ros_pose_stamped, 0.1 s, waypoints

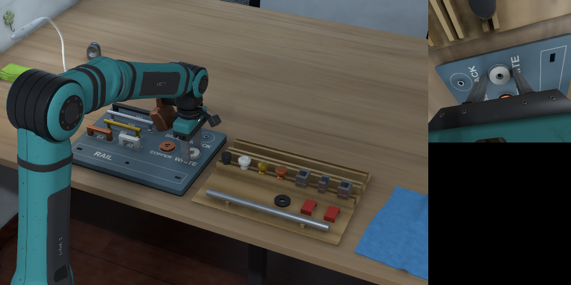R 688 -142 784, 0 0 -100, -99 16 0, 54. Camera -801 -661 1935, 78 24 -58, 28 -96 -2
pose: {position: {x: 0.6884, y: -0.1415, z: 0.7840}, orientation: {x: 0.647, y: -0.762, z: 0.001, w: 0.001}}
gripper: {position: 0.0539}

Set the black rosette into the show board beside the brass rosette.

pose: {position: {x: 0.6883, y: -0.1417, z: 0.7996}, orientation: {x: 0.648, y: -0.761, z: 0.002, w: -0.001}}
